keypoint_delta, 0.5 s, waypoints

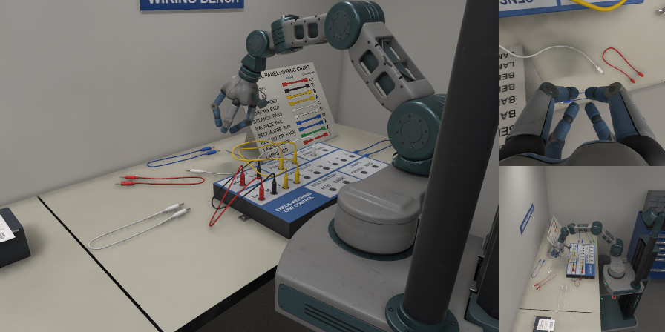R -68 353 1098, -40 91 12, -90 -41 12, 23, tips 0 -21 157, 21 0 157, 0 21 157, -20 0 157. Base. Camera 1317, 0 41 91, 100 0 0

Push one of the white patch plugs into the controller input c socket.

R447530477470489519473484466t500501500i500500501m500500500r499500501 B500500500
